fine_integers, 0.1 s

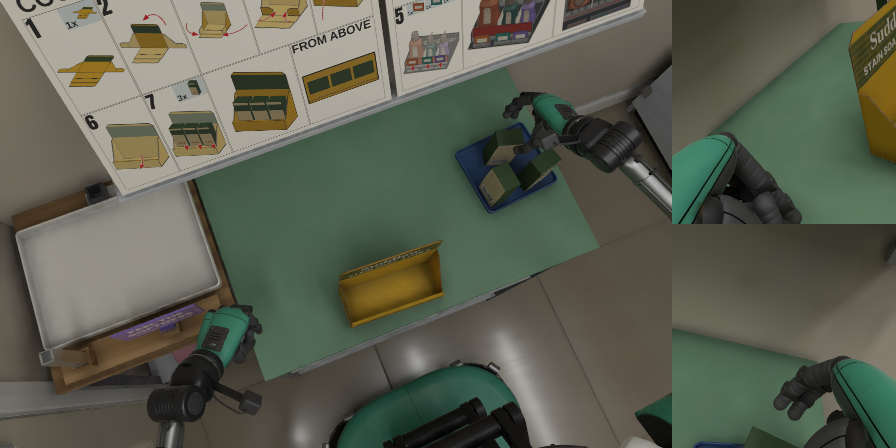R 594 -323 143, 15 30 -94, 95 -32 5, 54, tips 15 12 125, 24 81 126, 6 81 125, -10 40 66, -22 39 60. L 460 260 120, -4 -30 -95, -83 55 -14, 0, tips 21 -44 80, 18 -47 124, 6 -44 74, -10 -40 66, -23 -39 60. Base. Camera 327 168 1134, 24 -11 -97, -42 -91 0
59439,-32342,14275,-23899,-17376,-4537,5409,1495,1217,12457,2390,8138,12581,644,8113,12549,-991,4007,6579,-2158,3917,5980,45968,25991,12035,13690,-26097,3702,0,2089,-4371,8035,1773,-4664,12418,622,-4375,7429,-1009,-3991,6647,-2268,-3866,5983,0,0,0

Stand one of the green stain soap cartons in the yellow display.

59938,-32490,13964,-23959,-17285,-4666,5372,1507,1274,12446,2387,8150,12582,628,8136,12557,-998,4020,6571,-2129,3916,5955,45946,25969,12032,13685,-26094,3707,0,2118,-4413,8061,1694,-4644,12398,616,-4345,7443,-1011,-3992,6639,-2306,-3794,6033,-4,-2,-1
